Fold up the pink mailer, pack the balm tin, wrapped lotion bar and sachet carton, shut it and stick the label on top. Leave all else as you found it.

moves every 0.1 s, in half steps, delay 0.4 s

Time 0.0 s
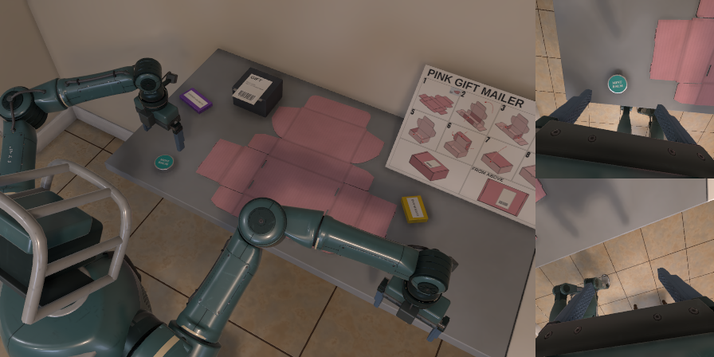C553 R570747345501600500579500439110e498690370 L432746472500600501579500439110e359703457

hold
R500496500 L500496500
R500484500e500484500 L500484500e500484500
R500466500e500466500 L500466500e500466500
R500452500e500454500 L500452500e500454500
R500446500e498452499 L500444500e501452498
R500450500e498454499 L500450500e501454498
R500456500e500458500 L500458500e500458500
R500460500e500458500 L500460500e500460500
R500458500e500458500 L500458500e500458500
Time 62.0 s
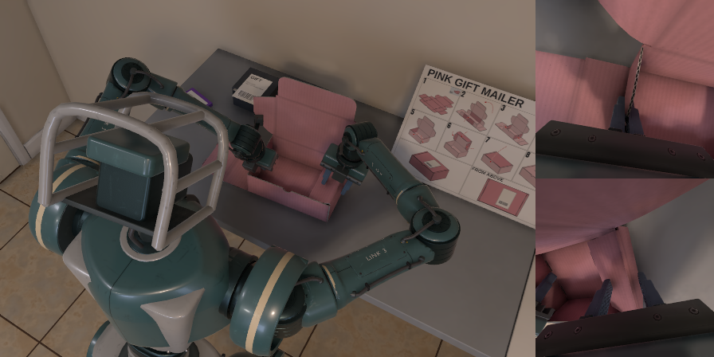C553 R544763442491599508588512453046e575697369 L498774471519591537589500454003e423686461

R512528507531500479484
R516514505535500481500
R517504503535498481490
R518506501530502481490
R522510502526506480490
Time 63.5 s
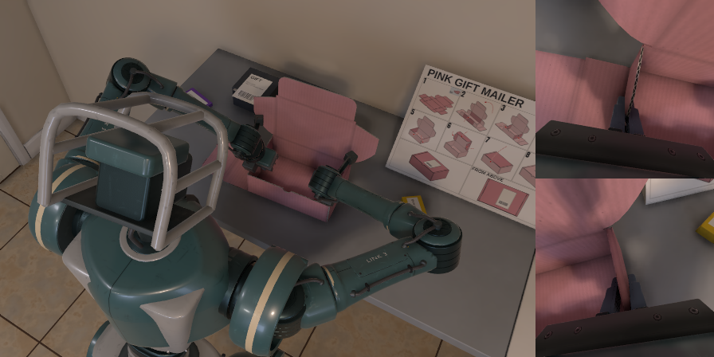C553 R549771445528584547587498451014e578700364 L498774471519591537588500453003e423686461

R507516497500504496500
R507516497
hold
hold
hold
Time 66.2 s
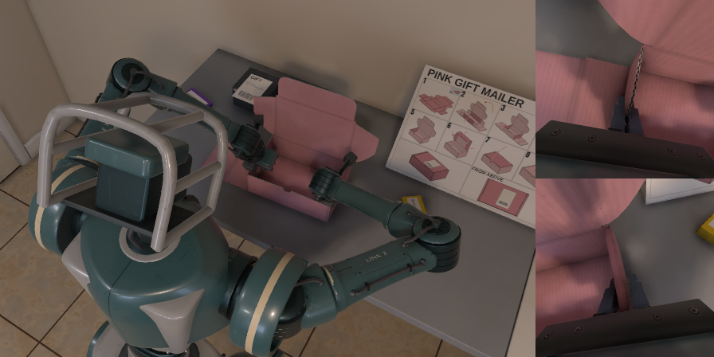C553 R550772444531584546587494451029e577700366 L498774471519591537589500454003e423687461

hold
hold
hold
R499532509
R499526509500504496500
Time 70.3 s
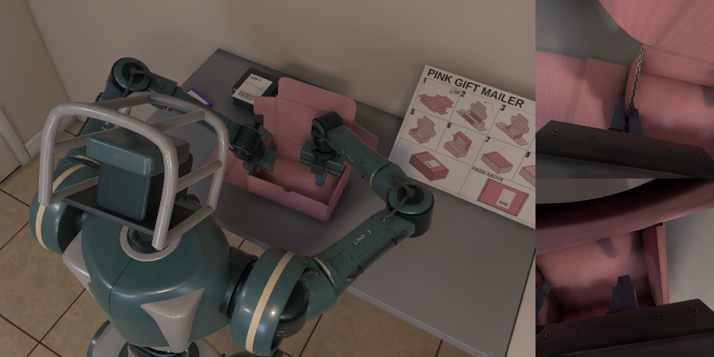C553 R536770448500600500589500455000e567700382 L498774471519591537588500453003e423686461

R501510503e499502502 L483476497489498507500
R500512500 L478432487478496513500
R500514500 L483396483476498513500
L477398484475498515478
L455426508480498514500
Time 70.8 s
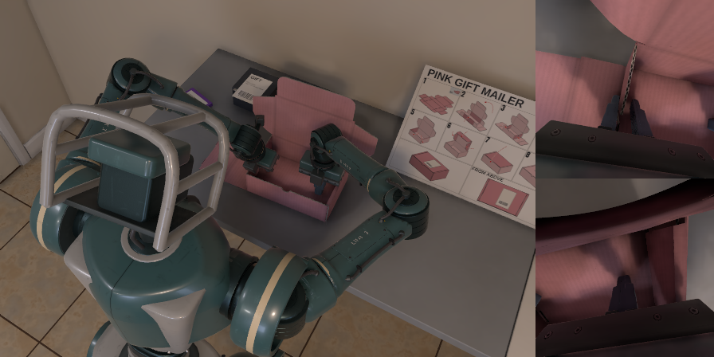C553 R536776448500600500589500455000e567702383 L497773470518592534588500453022e422685461

L429460532487498513500
L415494549492500514500
L413514555493500512500
L415526556493498512500
L416530555493498512500e451514503
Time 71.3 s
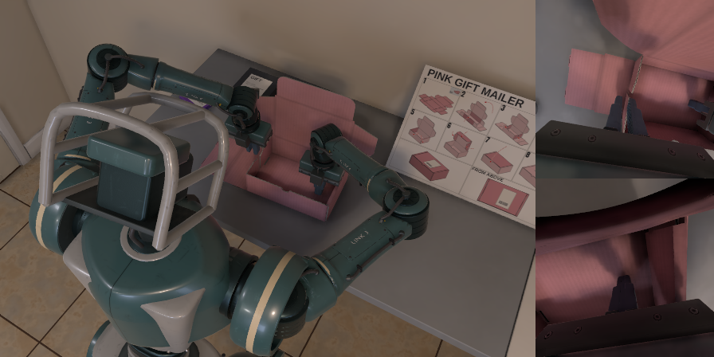C553 R536776448500600501589500455000e567702383 L487752470506598517589502455002e411676461

L421540550493498515500
L428552546495500513500
L447576534493500512500
L469588521493500512500
L488570509
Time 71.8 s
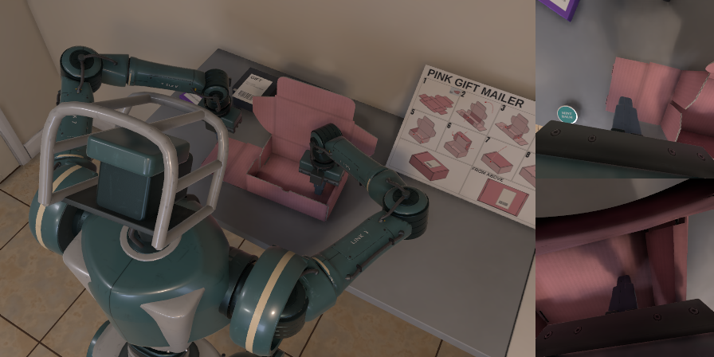C553 R536776448500600501589500455000e567702383 L464758483495599511589509455000e397680462

L496542502
L500524500
L502518501
hold
hold
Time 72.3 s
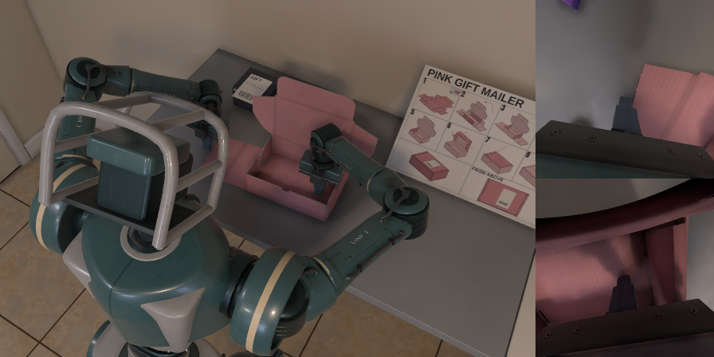C553 R536776448500600501589500455000e567702383 L456775488488599506588514455000e398689464

L508508498
L515504495
L516500493498498499500
L513494494496500495500
L507488497495500490500
L507482497491500480500
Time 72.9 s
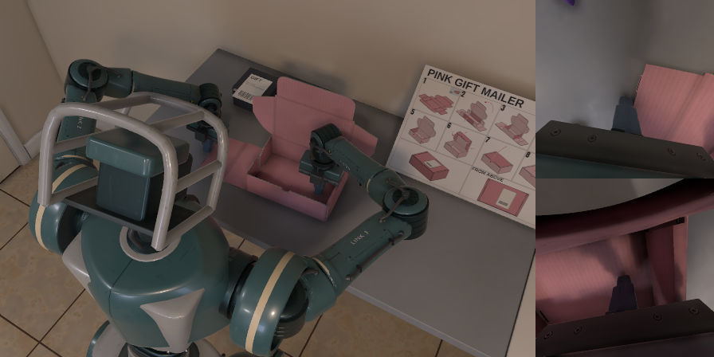C553 R536776448501600501589500455000e567702383 L456776488487599507588514455000e399690464

L509476496486500473500e454500496
L513470494483500466500e450498493
L521466492482500464500e449508492
L532464486480500463500e453516493
L543466479480500463500e468516495
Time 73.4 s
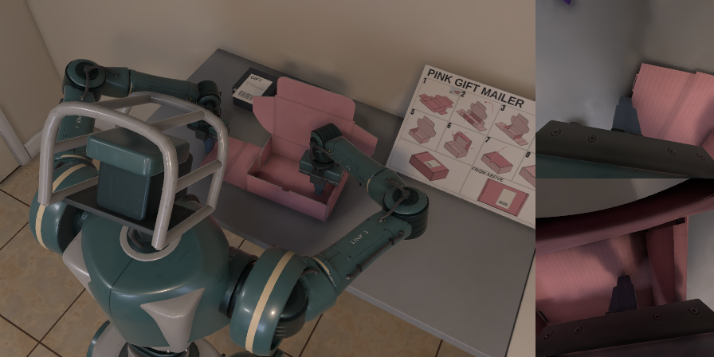C553 R536776448500600500589500455000e567702383 L458773487496600502589504455000e393690464

R497514501499500502500 L553472474480500463500
R497514501 L560486470480502460500
L553502474480500463500
L534526486482498464500
L517546494485500467500
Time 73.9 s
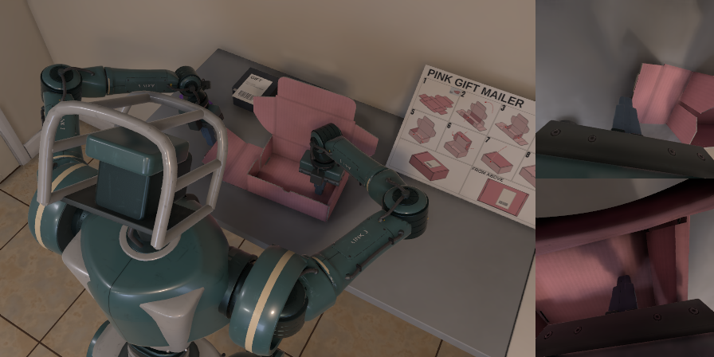C553 R537776448501600500589500455000e567702383 L463765485526596487586471457000e383692462

L512552496489500479500
L508546495
L514530492500500504500
L519508488500502507515
L524488484
